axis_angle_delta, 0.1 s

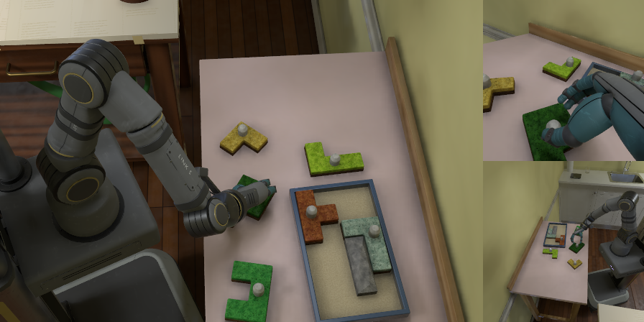R 370 -124 66, 14 58 -81, 97 -22 1, 42, tips 13 12 104, 18 66 105, 4 67 105. Base. Camera 64 -725 1215, 24 49 -84, 89 -45 -1

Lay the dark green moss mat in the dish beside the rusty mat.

position: -0.3 0.2 -1.4; rotation: 0.05 0.06 1.00 1.5; gripper: 4.2; thumb: 0.0 -0.1 0.0; index: 0.0 0.1 0.0; middle: 0.0 0.0 0.0
base: 0.0 0.0 0.0
